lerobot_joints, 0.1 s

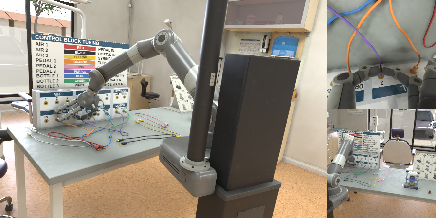R joints -11 47 28 83 -40 35 -64, 714 387 887, 36 28 -89, -29 94 17, 5, tips 0 -16 158, 30 123 159, 0 12 160, -30 126 155. Torso joints 692. Base. Camera -573 540 1283, 87 -44 -24, -43 -90 10
{"j1.pos": -10.7, "j2.pos": 46.6, "j3.pos": 28.4, "j4.pos": 82.7, "j5.pos": -39.7, "j6.pos": 35.3, "j7.pos": -64.4, "grip.pos": 3, "thumb_x.pos": 0.0, "thumb_y.pos": -16.1, "thumb_z.pos": 158.4, "index_x.pos": 30.3, "index_y.pos": 122.6, "index_z.pos": 158.9, "middle_x.pos": 0.0, "middle_y.pos": 12.1, "middle_z.pos": 160.0, "ring_x.pos": -30.3, "ring_y.pos": 126.1, "ring_z.pos": 155.3, "t1.pos": 692.0, "forward.pos": 0.0, "left.pos": 0.0, "turn_left.pos": 0.0}

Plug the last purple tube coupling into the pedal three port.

{"j1.pos": -10.6, "j2.pos": 47.8, "j3.pos": 28.8, "j4.pos": 80.6, "j5.pos": -39.8, "j6.pos": 36.3, "j7.pos": -66.0, "grip.pos": 0, "thumb_x.pos": 0.0, "thumb_y.pos": -0.3, "thumb_z.pos": 148.2, "index_x.pos": 30.3, "index_y.pos": 126.5, "index_z.pos": 155.0, "middle_x.pos": 0.0, "middle_y.pos": -12.4, "middle_z.pos": 142.6, "ring_x.pos": -30.3, "ring_y.pos": 126.2, "ring_z.pos": 155.2, "t1.pos": 692.0, "forward.pos": 0.1, "left.pos": 0.0, "turn_left.pos": 0.0}
